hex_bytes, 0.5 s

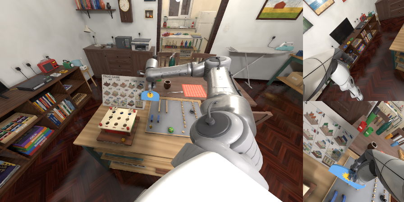R -8 492 653, -4 95 -29, 13 30 95, 1, tips 17 40 134, 25 58 136, 7 58 135, -11 40 67. L -511 226 -141, 0 100 0, 84 -1 -55, 104, tips 9 10 133, 25 -112 135, 6 -113 135, -11 -113 131. Base. Head -42 42. Camera 718, 0 67 74, 100 0 0

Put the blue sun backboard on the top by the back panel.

DBB5AA8CB93480A811FFF8008008008008008008008008008008008007F67FE803800800800000800800800800800800800800800800800800800800800800800
